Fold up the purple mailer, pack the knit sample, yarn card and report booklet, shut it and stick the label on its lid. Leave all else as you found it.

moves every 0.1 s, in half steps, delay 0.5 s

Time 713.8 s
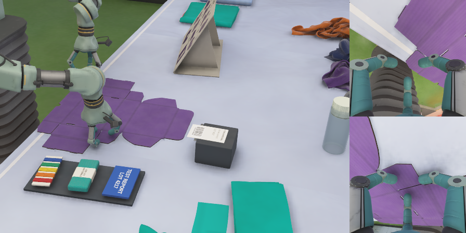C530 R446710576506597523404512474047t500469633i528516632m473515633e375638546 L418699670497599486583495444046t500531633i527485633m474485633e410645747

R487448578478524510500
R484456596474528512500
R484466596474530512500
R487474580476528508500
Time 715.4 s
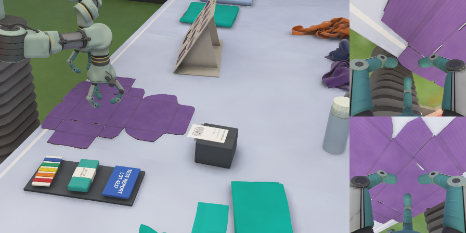C530 R444695601500600500400500499054t500466636i531518637m469518638e387626560 L418699670497599486583495444046t500531633i527485633m474485633e410645747

R498518498500498500500t500499500 L492512498
R496516500t500499500 L492512498502498500500
R496516500500498500500 L492512498502498500500
R496514500 L494510496
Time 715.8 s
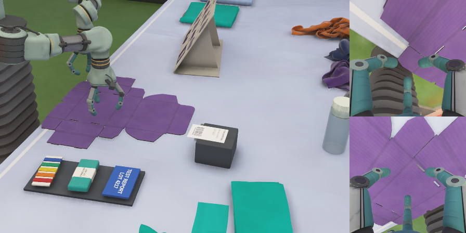C530 R444698601500600500400500498083t500451647i543525646m457525647e387627561 L417702669497599486583495445046t500531633i527485633m474485633e409646747

R498516498500498500500 L496506498500498500500
R498516498
R498518498
R496518500
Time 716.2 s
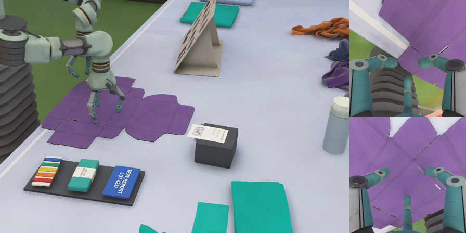C530 R444701601500600500400500497084t500450646i544525646m456525647e387630561 L416704669497599487584496446046t500531633i527485633m474485633e409648746

R496520500
R496518500
R498512500
hold
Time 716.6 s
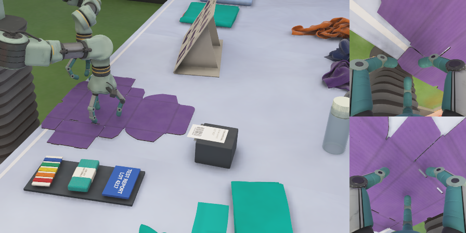C530 R444705601500600500400500496084t500450646i544525646m456525647e387632562 L416705669497599487584496446046t500531633i527485633m474485633e409649746

L498498498
Rm499500500
hold
Ri499500501
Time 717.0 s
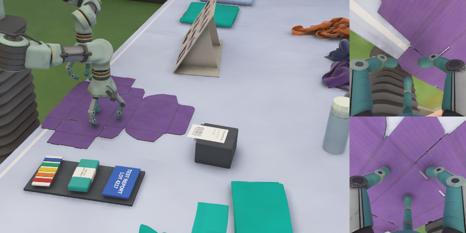C530 R444707601500600500400500496084t500450646i544525646m457525646e387633562 L416705669497599487584496446046t500531633i527485633m474485633e409649746

Rm499500501
R496512498 L498506500
R496518498 L498520500
R496526498 L498530500
R496532498 L498526500
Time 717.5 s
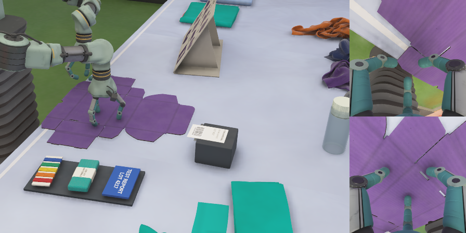C530 R444707601499600500400499496085t500450646i544525646m457526646e387633563 L416705669497599487584496446046t500531633i527485633m474485633e409649746

R496536498 L500516494
Rm498499501 L498506488
Rm498498502 L498500484498500500500
Ri498499502 L498498484494500500500
L500494490482500504500
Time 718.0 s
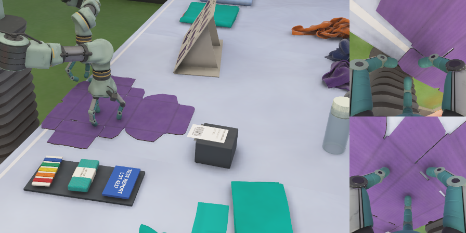C530 R444707601499600500400499496085t500450646i544526646m457526646e387634563 L415709669497599487584496446046t500531633i527485633m474485633e408651746

Rt500499501i498498502m498497502 L500486496466500507500
R494536498 L500478502452500511500i497501499
Rt500498501i498498502m498497502 L500470504440500513500i495502499
L502466504436500515500i494502498
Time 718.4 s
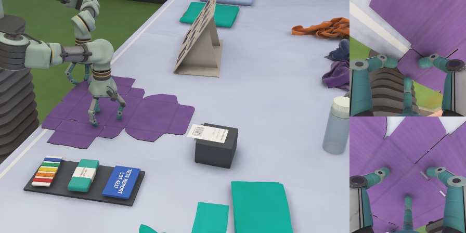C530 R444707601500600500400500496085t500450646i544526646m457527646e387634564 L415710667497599486584495446046t500531633i527485633m474485633e408652745

Ri498497502m497496502 L502462504434500515500i493502498
L502460498436500515500i491503497
L500460492444498513500
Rt500498500m497496502 L498466478460498509500i491503498
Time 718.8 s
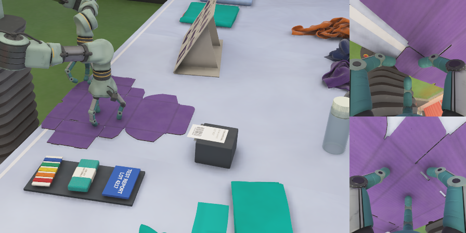C530 R444707601500600500400500496085t500450647i544526646m457527646e387634564 L415708667492594466585488448049t500531632i531483634m474485633e400656756

L495476462484498504500i493503500
Rt500498500i497497502m496495502 L493488452506500498500
L491498450520500496500i501501504
L493512460524492496500i507499507
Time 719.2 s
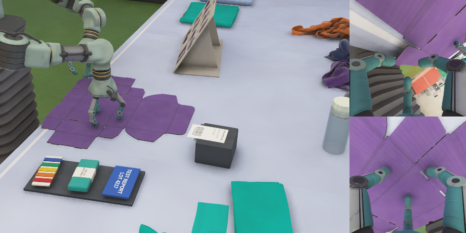C530 R444707601500600500400500496085t500450647i544526646m457526646e387634564 L415701667485573433586477455048t500531632i529483632m474485633e388659767

Rm496496502 L498528478524478496500i510497508
L502532496524462496500i507498504
L502530502526454498500i506498502
L500526498528450498500
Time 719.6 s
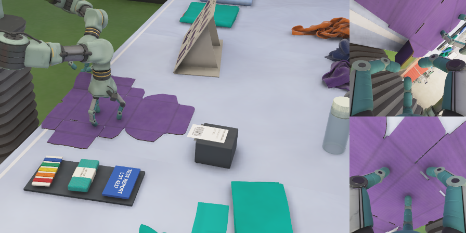C530 R444707601499600500400499496085t500449647i544525647m457526646e387634564 L414696662484566427587474458039t500531632i516487625m474485633e390660764

L502522494530448498500i502499499
L504518494530448500500
L506514496528448504500i499500498
Rm496495502 L504512496528448506500i498500499
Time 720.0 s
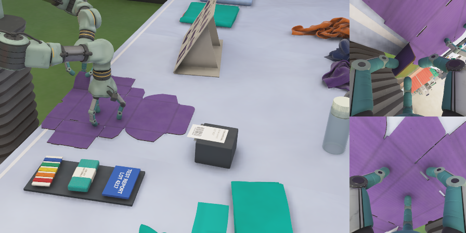C530 R444707601499600500400499496085t500449647i544526647m457526647e387634564 L414701659496577436592478467045t500531632i526485634m474485633e392661761

Rm495495502 L506512496528448508500
L504510496526448508500e549482437
L506508496520448508500i499500499e553460449
L504506496514448508500t500501501m501501500e553446457
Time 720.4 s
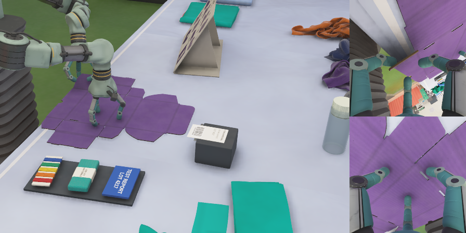C530 R444707601499600500400499496085t500449647i544525647m457525647e387634564 L415705659513587452598482494047t500531632i529484634m474485633e396664754

L504504496510448508500t500498500i494502498m505503498e547450459
L502504492508444508500t500496499i490504496m508505496e545454451
L498502486506434506500t500494498i488504495e543456441
Rt500499500 L494498476504436502500t500496499e545450431
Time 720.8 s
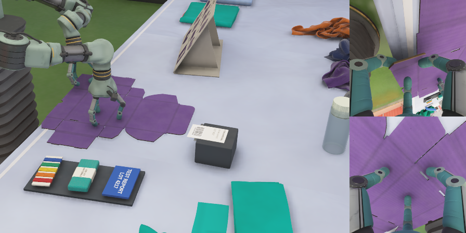C530 R444707601499600500400499496085t500449647i544525647m457525647e387633564 L416708659521594472596485523047t500531632i529485633m474485633e404662743

L493494464500450496500t500499500i492500497m499499500e543442423
Ri497497501 L491486458496470486500t500501501i495498498m497498502e545420419
Rm494495501 L493476456492488478500t500502501i496497498m495497502e545386411
L499464458492496474500t500500501i494498498m500500501e542364405
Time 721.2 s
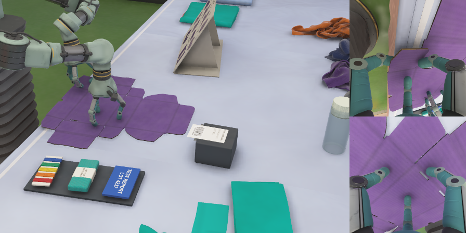C530 R444707601499600500400499496085t500449647i544525647m457525647e387634564 L417709659524596485584487552041t500529631i529487633m479488631e412653735

L507454460494500474500t500504502i499497499m495497502e530366404
L515450460494500480500i498497499e515394424
L523448460496500484500i497498498
Ri498498501m495496501 L533454459t500501500i493499497
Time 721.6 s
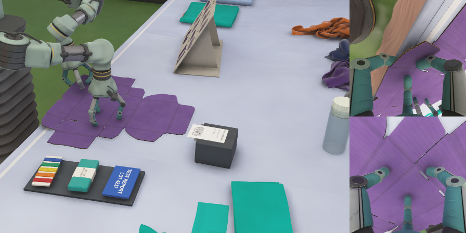C530 R444707601499600500400499496085t500449647i544525647m457526647e387634564 L416708655532595493565483574038t500527631i528489633m479488630e420640722

Rt500500501 L543462459498500496500i491501496
Rm495497501 L553472461i490502496
Rt500501500 L559482465i489503496
Ri499498501 L561494469500502504500i489503496
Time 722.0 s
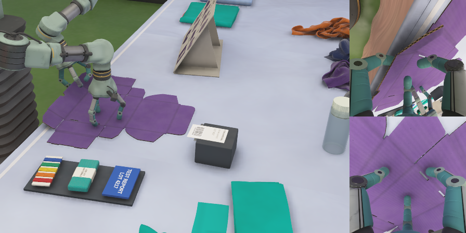C530 R444707601499600500400499496085t500449646i543525646m456525647e387633564 L417701648546588490562476575048t500530633i533483635m475485632e424620708

L560508475502502508500i488503496
L558520481502502516500
Rm496499502 L556530483502500520500i489502498
L554538485502500524500i490502501e500524504
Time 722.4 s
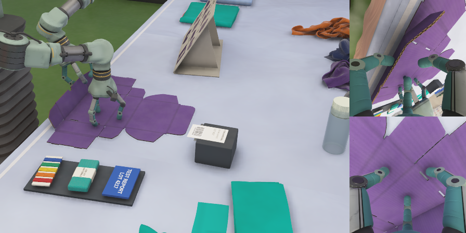C530 R444707601499600500400499496085t500449647i543525646m456525646e387633564 L424695642549587490560475576049t500531633i532482633m474485633e424617706

Rm496502503 L548542487504500522500e500524496
Rm497502502 L530536488504500518500i494500503
Ri500500503m498502503 L514518492502500510500i497500503
Rm498503503 L504502498498500498500i499499506
